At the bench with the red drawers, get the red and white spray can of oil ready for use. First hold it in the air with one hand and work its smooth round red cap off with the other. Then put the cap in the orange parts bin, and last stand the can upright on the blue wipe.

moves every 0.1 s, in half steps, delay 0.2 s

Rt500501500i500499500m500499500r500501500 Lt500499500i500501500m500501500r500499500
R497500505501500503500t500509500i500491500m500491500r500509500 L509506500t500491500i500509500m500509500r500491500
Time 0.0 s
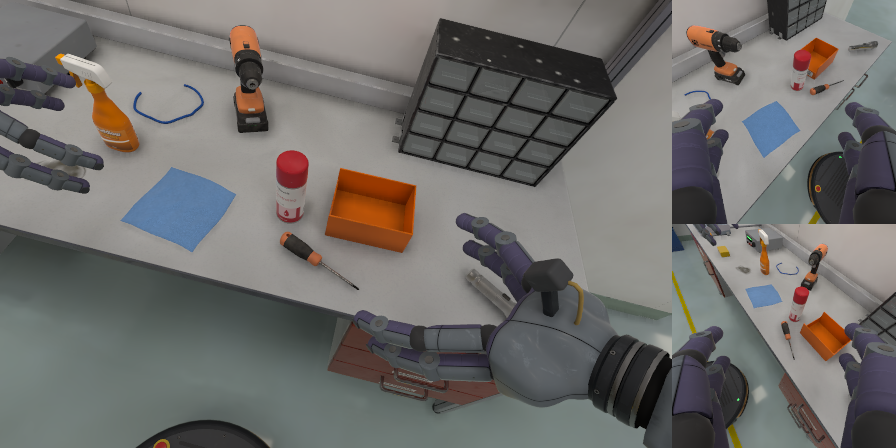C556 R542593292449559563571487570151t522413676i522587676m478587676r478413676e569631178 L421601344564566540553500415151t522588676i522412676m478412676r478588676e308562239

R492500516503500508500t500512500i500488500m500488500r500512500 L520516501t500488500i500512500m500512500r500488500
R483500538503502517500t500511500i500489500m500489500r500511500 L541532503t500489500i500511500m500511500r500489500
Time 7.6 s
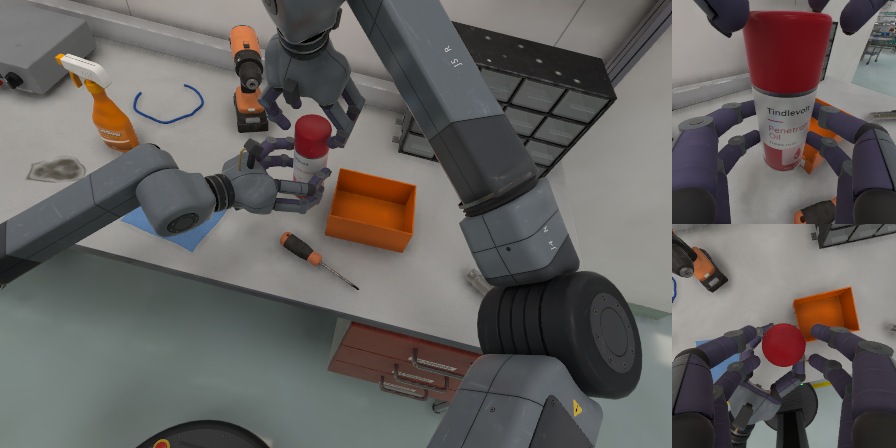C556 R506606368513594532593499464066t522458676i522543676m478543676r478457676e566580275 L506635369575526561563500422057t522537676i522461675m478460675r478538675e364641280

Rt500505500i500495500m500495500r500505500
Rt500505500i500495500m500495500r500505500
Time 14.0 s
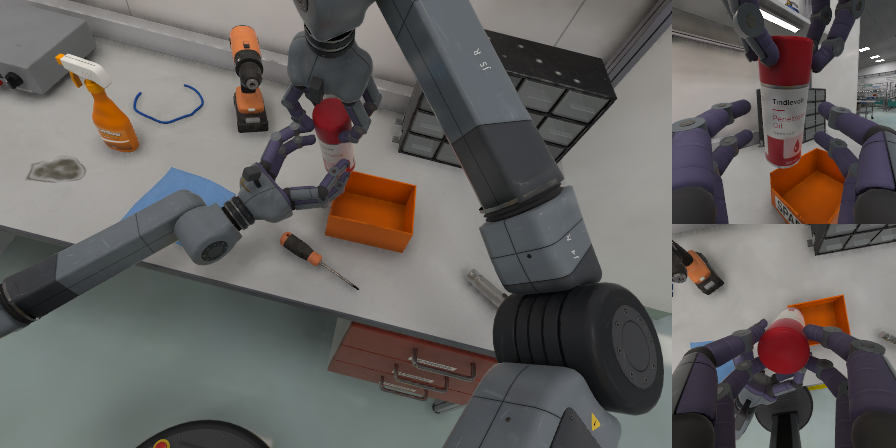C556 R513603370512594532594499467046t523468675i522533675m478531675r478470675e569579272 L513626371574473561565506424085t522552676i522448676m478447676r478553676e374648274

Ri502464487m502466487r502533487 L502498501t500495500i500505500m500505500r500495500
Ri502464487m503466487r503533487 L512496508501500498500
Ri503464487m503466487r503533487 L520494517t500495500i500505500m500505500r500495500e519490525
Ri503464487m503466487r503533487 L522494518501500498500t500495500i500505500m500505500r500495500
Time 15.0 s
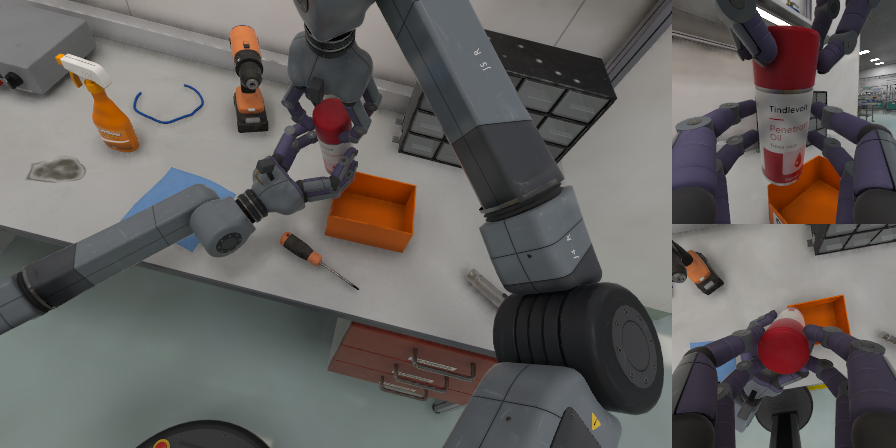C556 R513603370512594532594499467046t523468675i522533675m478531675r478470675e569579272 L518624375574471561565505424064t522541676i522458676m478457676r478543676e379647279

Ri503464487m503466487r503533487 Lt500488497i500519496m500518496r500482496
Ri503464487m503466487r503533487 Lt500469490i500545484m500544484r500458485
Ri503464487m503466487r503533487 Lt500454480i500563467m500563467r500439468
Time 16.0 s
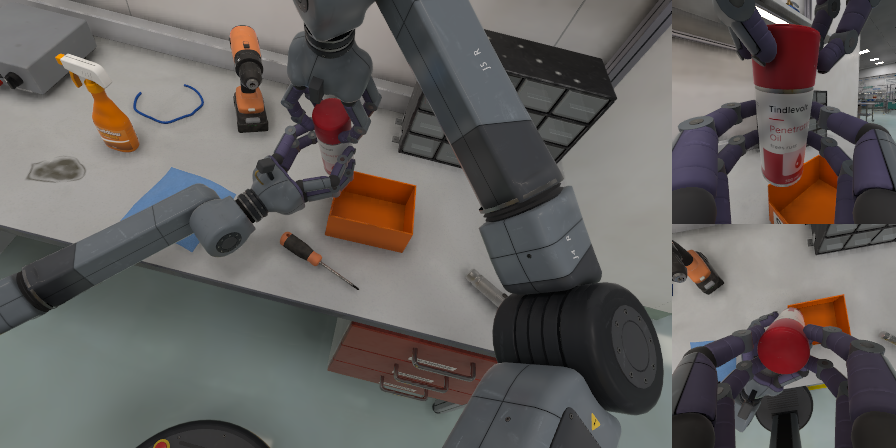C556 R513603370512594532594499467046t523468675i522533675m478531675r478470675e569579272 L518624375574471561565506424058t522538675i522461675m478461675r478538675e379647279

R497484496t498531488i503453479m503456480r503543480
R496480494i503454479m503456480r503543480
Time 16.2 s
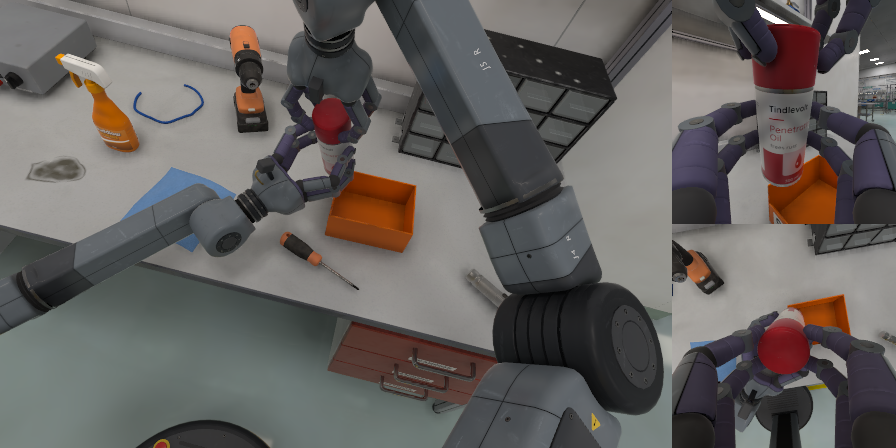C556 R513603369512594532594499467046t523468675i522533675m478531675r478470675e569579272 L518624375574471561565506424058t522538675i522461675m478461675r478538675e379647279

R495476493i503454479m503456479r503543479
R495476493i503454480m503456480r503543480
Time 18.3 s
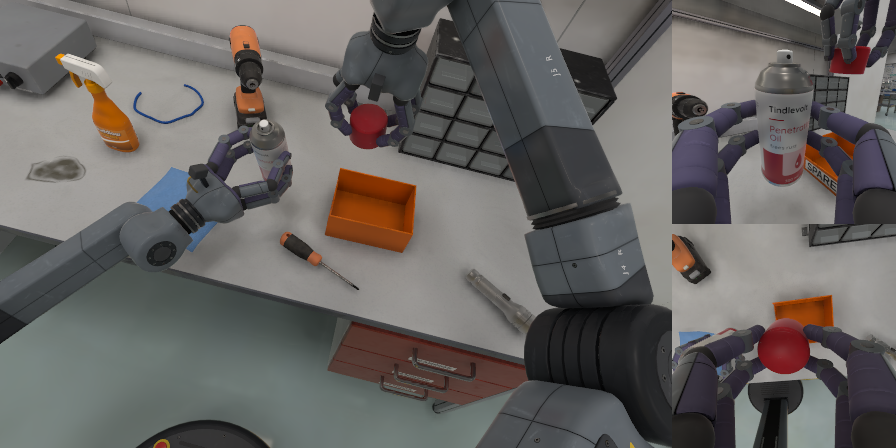C556 R531605370503597523597503474046t523468675i522533675m478531675r478470675e575577267 L485632372566484573575502433058t522537675i522461675m478461675r478538675e362652257

R538578508492492507500i503454479m503456480r503543480 L396522492490486506500
R530580506492492507500i503454479m503456479r503543480 L395522491490486506500
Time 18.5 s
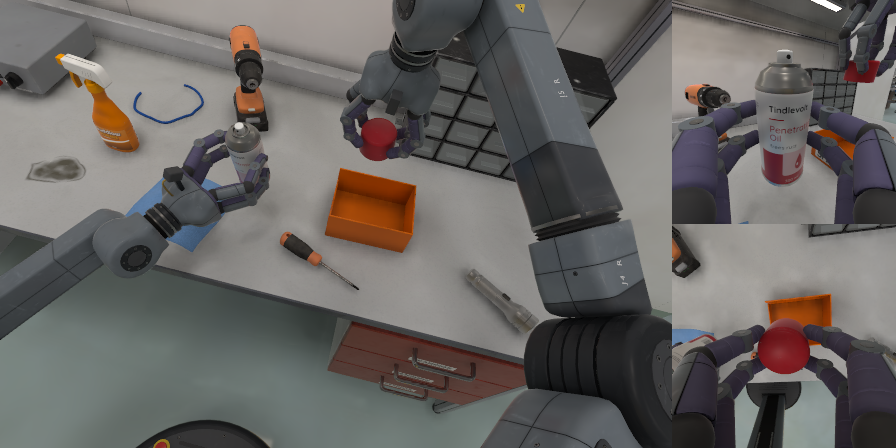C556 R537613371499598518597505476046t523468675i522533675m478531675r478470675e576579265 L474634371563488577578501437058t522537675i522461675m478461675r478538675e357652249

R522584505490494506500i503454479m504456479r504543480 L395522490491486504500
R516586504490494506500i504454479m504456480r504543480 L400526490491486504500
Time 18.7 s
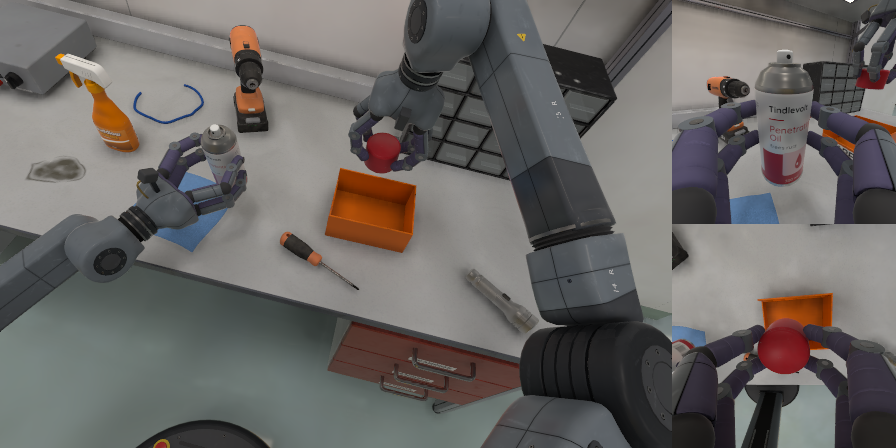C556 R541622372496599515598507479046t523468675i522533675m478531675r478470675e576582264 L462637371559493580581501441058t522537675i522461675m478461675r478538675e353651241

R510578503491494504500i504454479m504456480r504543480 L407534493491486504500
R504566500493494505500i504454479m504456479r504543480 L424540495491488504500
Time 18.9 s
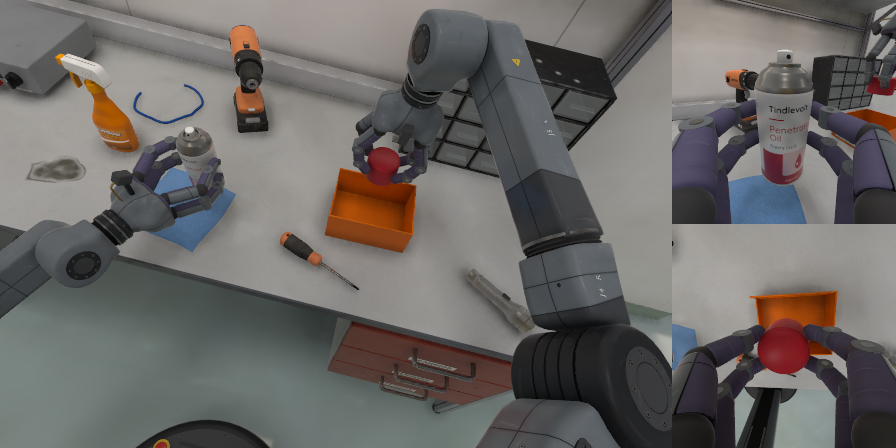C556 R543631372493599511598509481046t523468675i522533675m478531675r478470675e576585264 L451640369555497583583501445058t522537675i522461675m478461675r478538675e348649234

R500546500496496504500i504454479m504456479r504543480 L453536496494490504500
R500526500i504454479m504456479r504543480 L477526497496494503500
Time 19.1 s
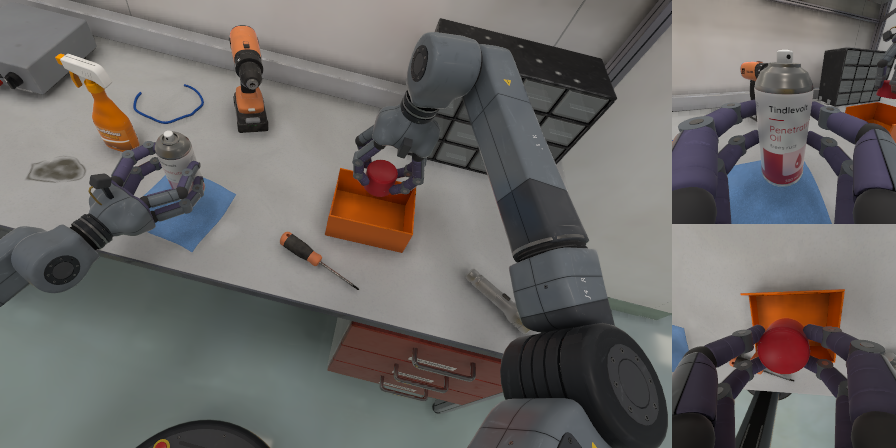C556 R543639372491599507598510483046t523468675i522533675m478531675r478470675e574588265 L441644369552501586586500448058t522537675i522461675m478461675r478538675e345646228

Ri504454479m504456480r504543480 L493514501
R501502498500500500500i504454479m504456480r504543480 L497504501
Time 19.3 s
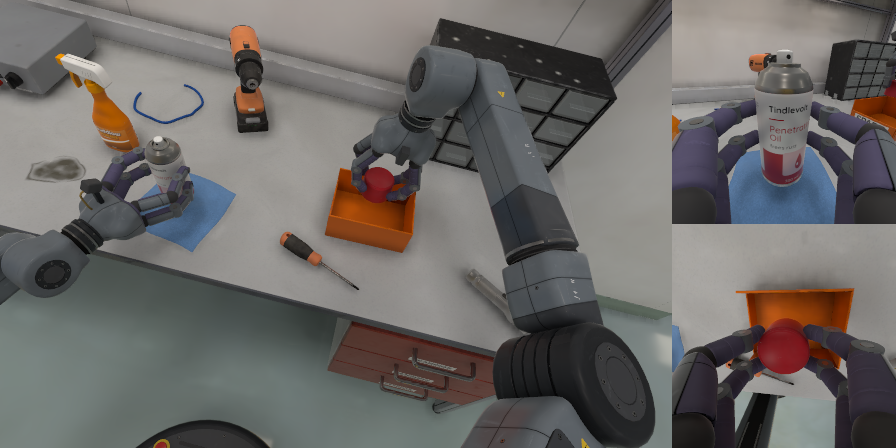C556 R543644372489599505598511484046t523468675i522533675m478531675r478470675e574590265 L437648369549504587587500451058t522537675i522461675m478461675r478538675e344645224

Ri504454479m504456479r504543480
Ri504454479m504456479r504543480
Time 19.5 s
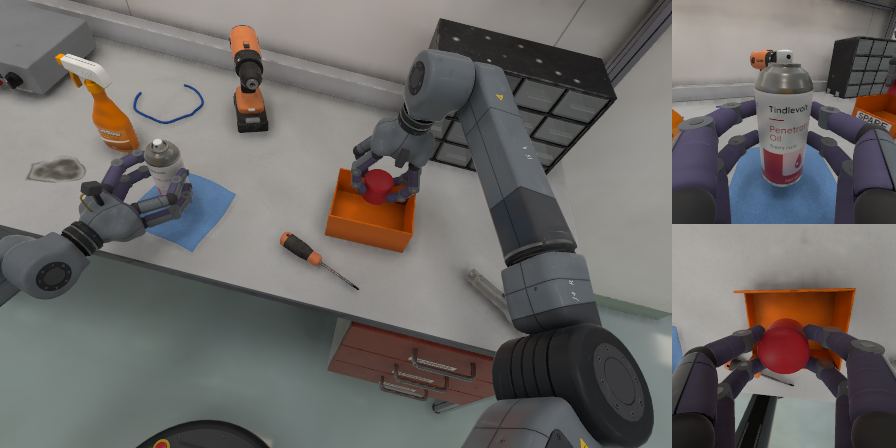C556 R543645372489599505598511484046t523468675i522533675m478531675r478470675e574591265 L437649369549504587587500451058t522537675i522461675m478461675r478538675e344645224

R500502500i504454479m504456479r504543480
R501516498i504454479m504456479r504543480
R501540498i504454479m504456479r504543480
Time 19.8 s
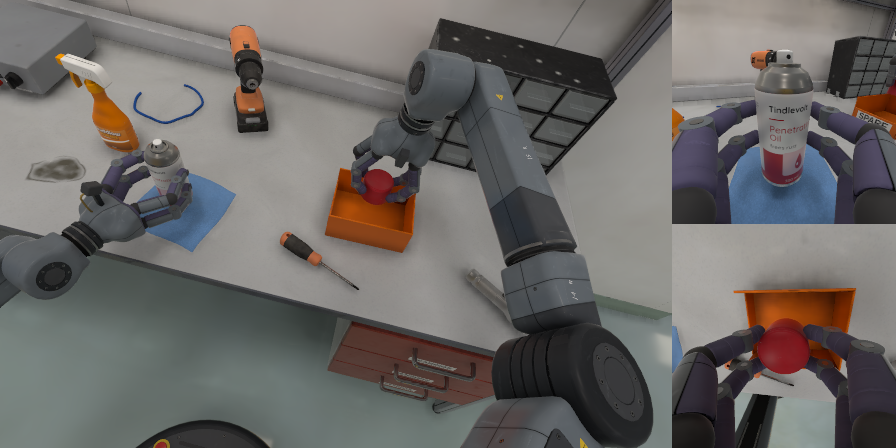C556 R543645372489599505598511484046t523468675i522533675m478531675r478470675e574591265 L437649369549504587587500451058t522537675i522461675m478461675r478538675e344645224

R503570499i504454479m504456479r504543480
R503588499i504454479m504456479r504543480
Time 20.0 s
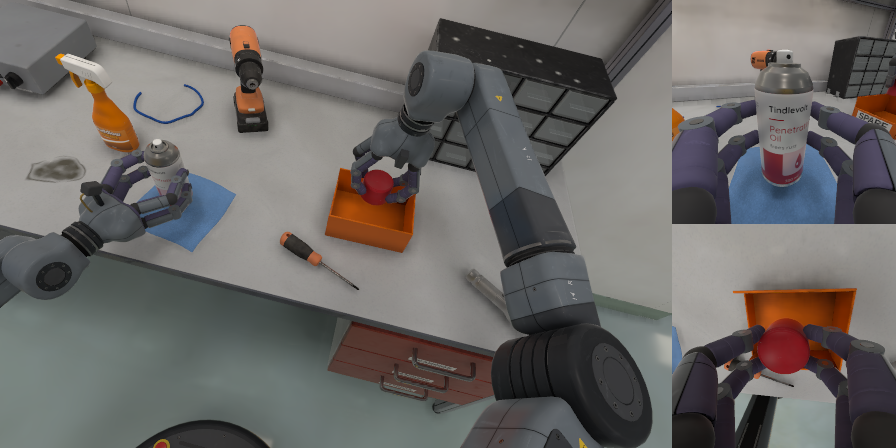C556 R543646372489599505598511484046t523468675i522533675m478531675r478470675e573591265 L437649369549504587587500451058t522537675i522461675m478461675r478538675e344645223

R500584500i504454479m504456479r504543480
R500566500i504454479m504456479r504543480
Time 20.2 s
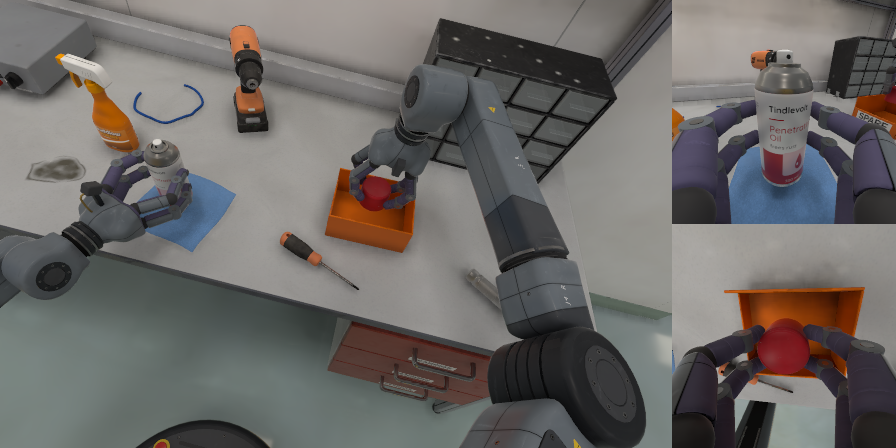C556 R544653372489599505598511484046t523468675i522533675m478531675r478470675e573594265 L437649369549504587587500451058t522537675i522461675m478461675r478538675e344645223

R498544499i504454479m504456479r504543480
R501524498i504454479m504456479r504543480
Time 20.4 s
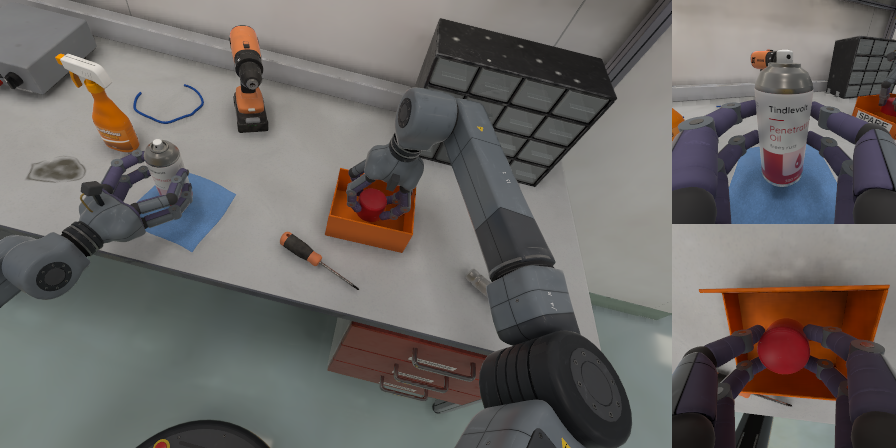C556 R544663372489599505598511484046t523468675i522533675m478531675r478470675e572597265 L437649369549504587587500451058t522537675i522461675m478461675r478538675e344645223

R501508498i504454479m504456479r504543480
R501502498i504454479m504456479r504543480
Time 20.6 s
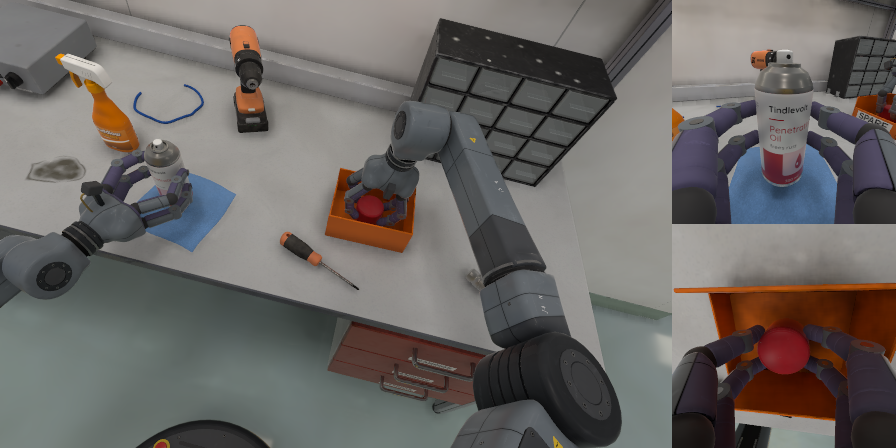C556 R544668372489599505598511484046t523468675i522533675m478531675r478470675e572599265 L437649369549504587587500451058t522537675i522461675m478461675r478538675e344645223

Ri504454479m504456480r504543481
Ri504454479m504456480r504543481
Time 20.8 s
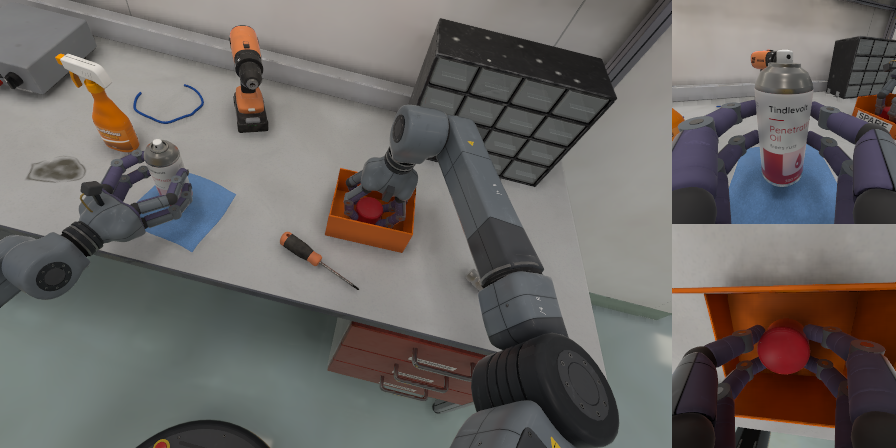C556 R544669372489599505598511484046t523468675i522533675m478531675r478470675e572599264 L437649369549504587587500451058t522537675i522461675m478461675r478538675e344645223

R500502500t499521493i503468489m503470489r503530489
Rt500505499i501492499m501492499r501507499
Rt500499500i500501500m500501500r500499500
R501500498t500498500i500502500m500502500r500498500
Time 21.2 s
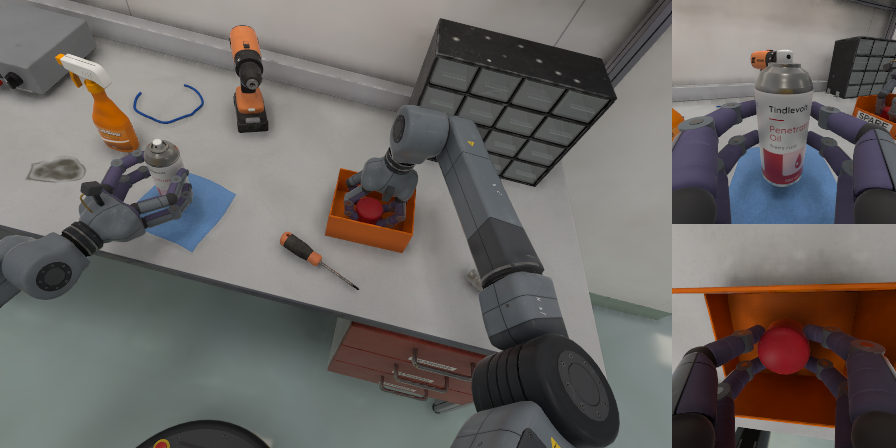C556 R544669372489599505598511484046t523468675i522533675m478531675r478470675e572599264 L437649369549504587587500451058t522537675i522461675m478461675r478538675e344645223

Rt499497500i500503500m500503500r500498500
Rt499495500i500504500m500506500r500494500
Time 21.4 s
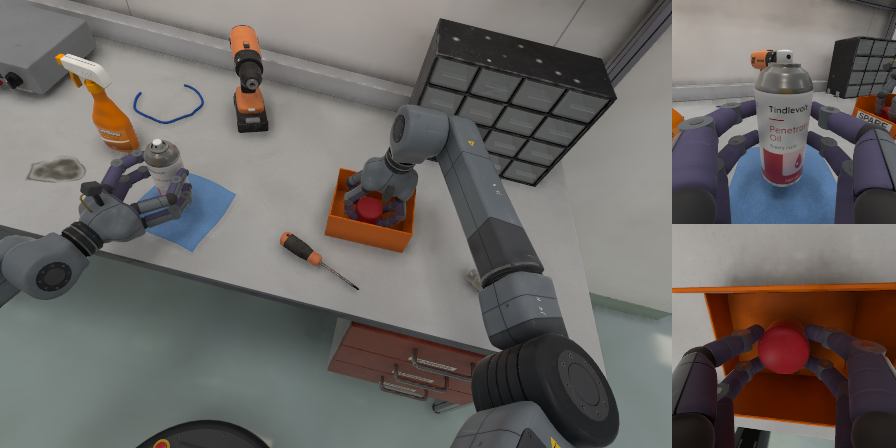C556 R544669372489599505598511484050t523466675i522535675m478533676r478468676e572599264 L437649369549504587587500451058t522537675i522461675m478461675r478538675e344645223

R500500500t499485500i500514500m500516500r500483500
hold
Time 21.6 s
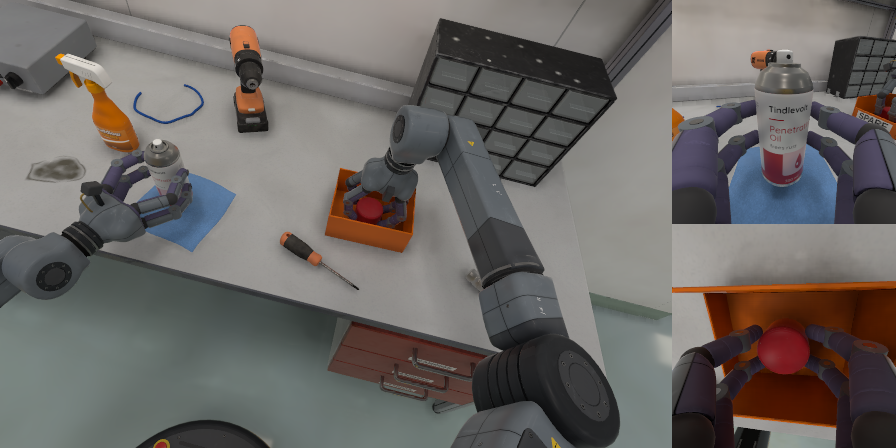C556 R544669372489599505598511484054t523464675i522537675m478535676r478466676e572599264 L437649369549504587587500451058t522537675i522461675m478461675r478538675e344645223

R498496499t500492500i500509500m500510500r500490500
R500486500i500503500m500503500
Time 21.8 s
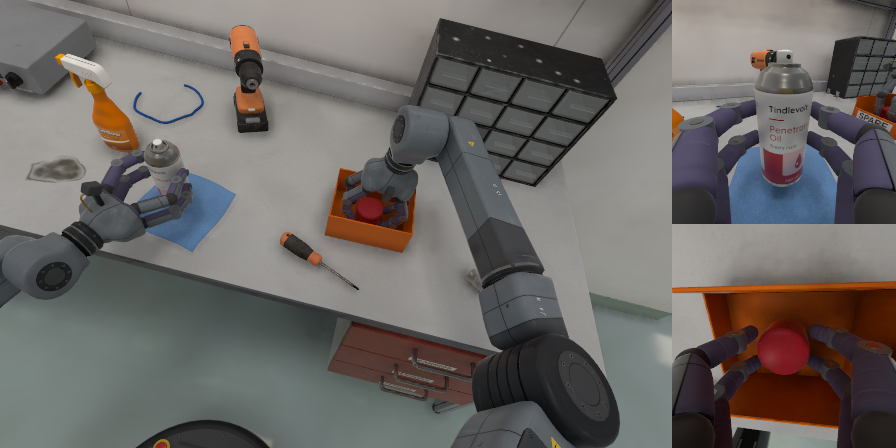C556 R544669372489599505598511484070t522455675i522544676m478544676r478457676e572599264 L437649369549504587587500451058t522537675i522461675m478461675r478538675e344645223

R500470500
R501446498
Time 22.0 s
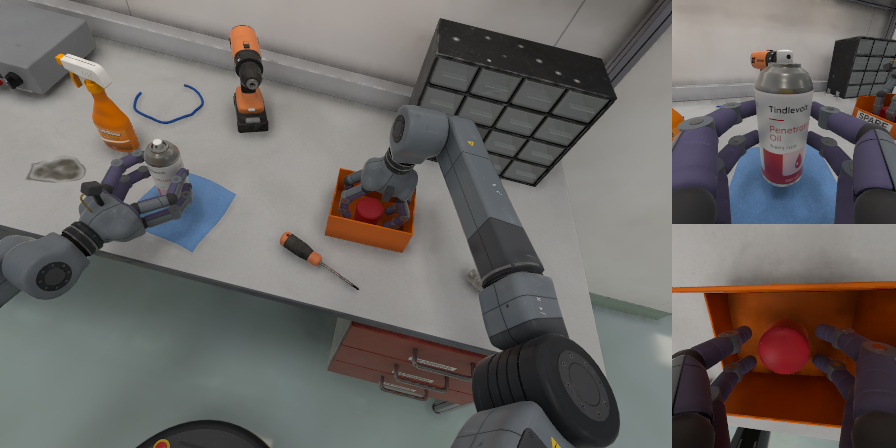C556 R544669372489599505598511484079t522451675i522549676m478549676r478451676e572599264 L437649369549504587587500451058t522537675i522461675m478461675r478538675e344645223

R501428498 L500502500
R503414499 L500516500
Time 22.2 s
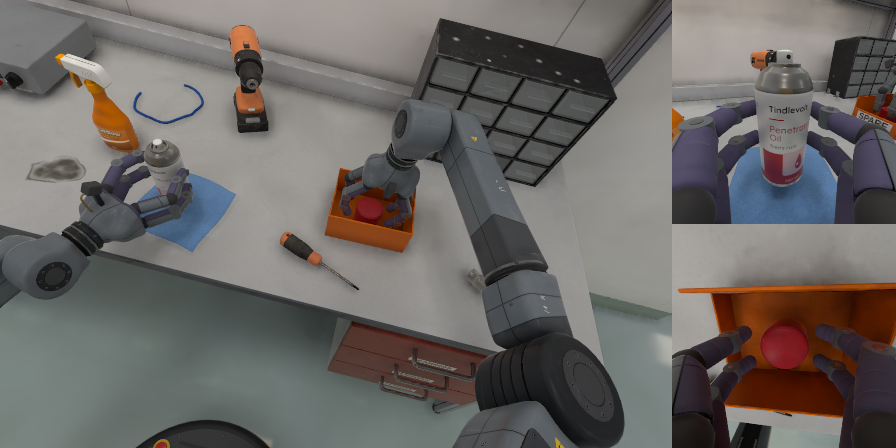C556 R544665372489599505598511484080t522451675i522549676m478549676r478451676e572598264 L437649369549504587587500451058t522537675i522461675m478461675r478538675e344645223

R504410497 L499530497
R505414498 L501540498
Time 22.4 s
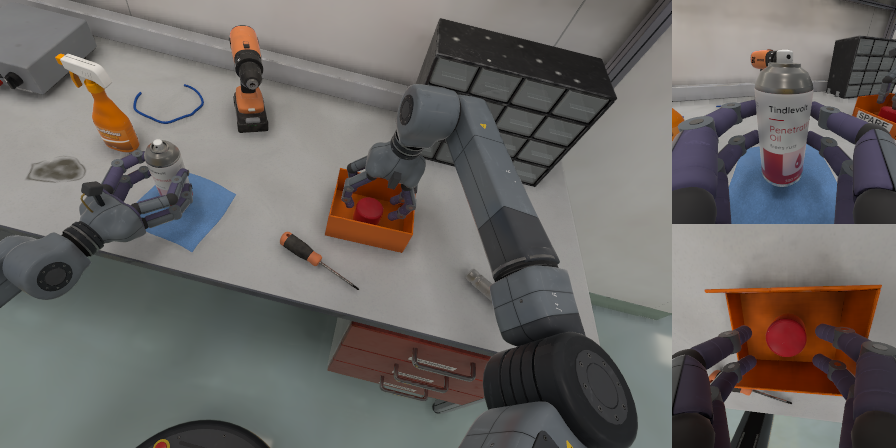C556 R544657372489599506598511484080t522451675i522549676m478549676r478451676e573596264 L437650369549504587587500451058t522537675i522461675m478461675r478538675e344645224

R505428498 L500542500
R505450498 L500532500
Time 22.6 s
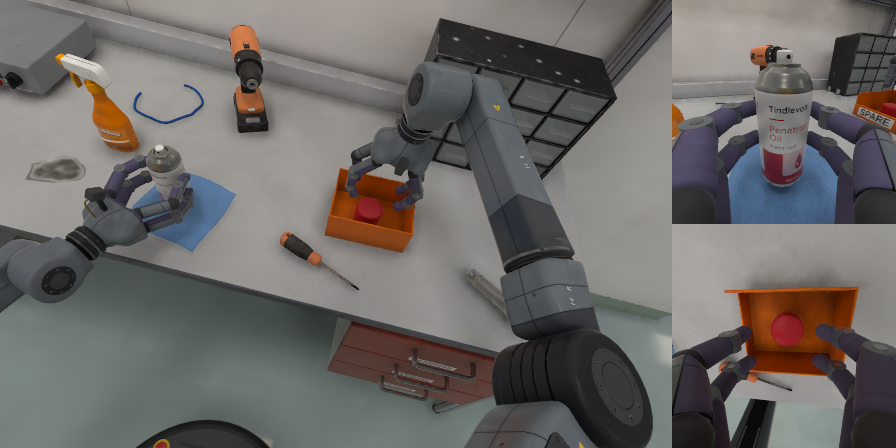C556 R544647372489599506598511484080t522451675i522549676m478549676r478451676e574592264 L437654369549504587587500451058t522537675i522461675m478461675r478538675e343645224

R504472497 L500518500
R501486498 L501508498
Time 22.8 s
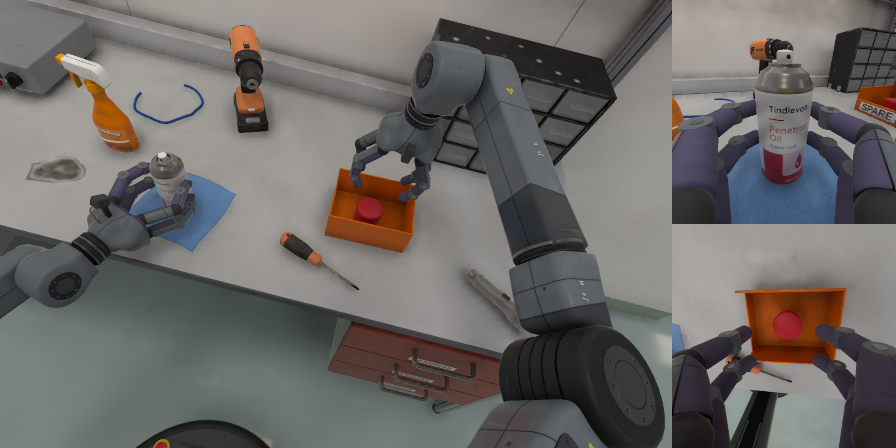C556 R545639371489599506598511484080t522451675i522549676m478549676r478451676e574589265 L437659369549504587587500451058t522537675i522461675m478461675r478538675e342644226

hold
hold
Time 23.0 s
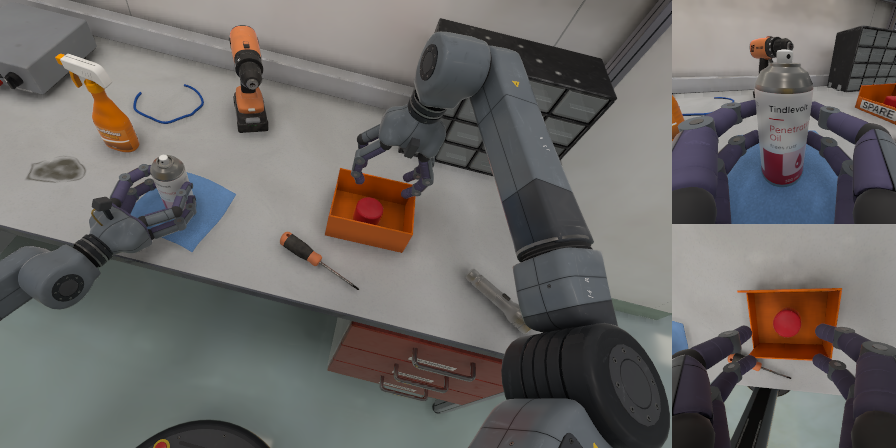C556 R545637371489599506598511484080t522451675i522549676m478549676r478451676e575588265 L437660369549504587587500451058t522537675i522461675m478461675r478538675e341643227

hold
L500504500498500499500
hold
R500502500
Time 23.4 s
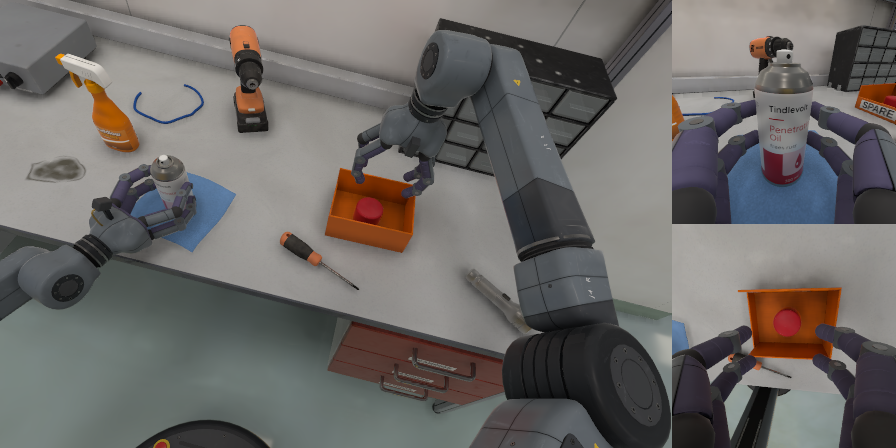C556 R545637371489599505598511484080t522451675i522549676m478549676r478451676e575588265 L437660369549504587587500451058t522537675i522461675m478461675r478538675e341643227

hold
hold
hold
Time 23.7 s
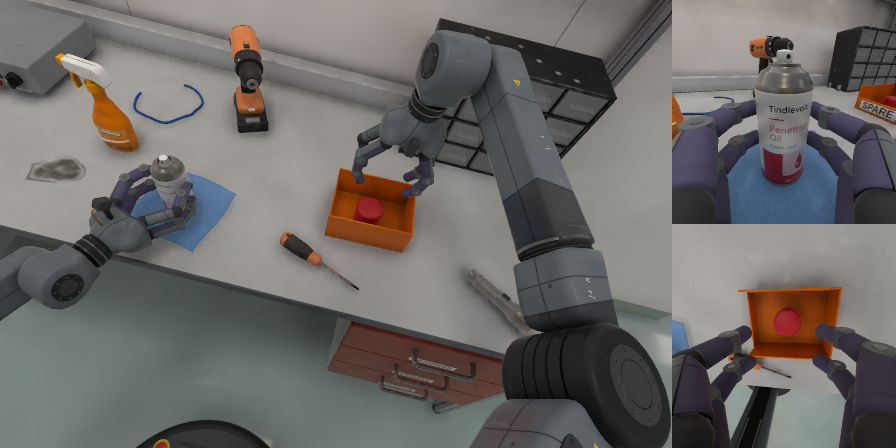C556 R545637371489599505598511484080t522451675i522549676m478549676r478451676e575588265 L437660369549504587587500451058t522537675i522461675m478461675r478538675e341644227

R500500500 Lt500468490i500546483m500546483r500456483
Lt500492498i500512498m500512498r500488498
Lt500501500i500499500m500499500r500501500
Lt500502500i500498500m500498500r500502500
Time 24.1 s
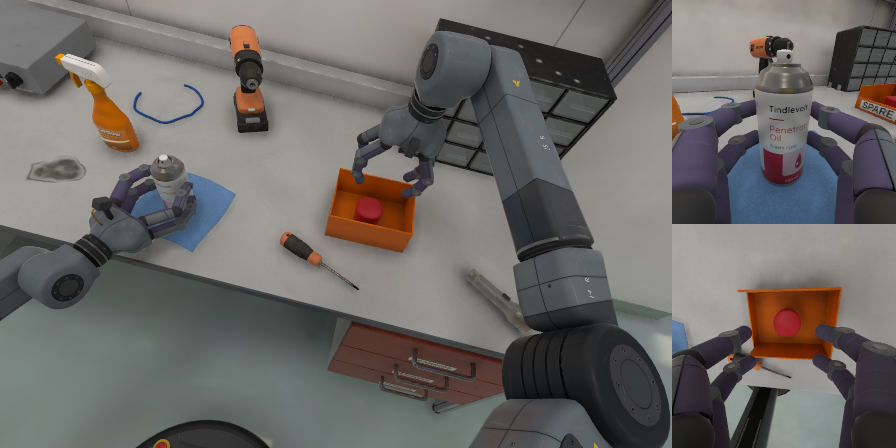C556 R545637371489599505598511484080t522451675i522549676m478549676r478451676e575588265 L437660369549504587587500451060t522539675i522460676m478460676r478539675e341644227

Lt500503500i500498500m500498500r500503500
Lt500505500i500496500m500496500r500505500
R500500500 Lt500514500i500486500m500486500r500514500
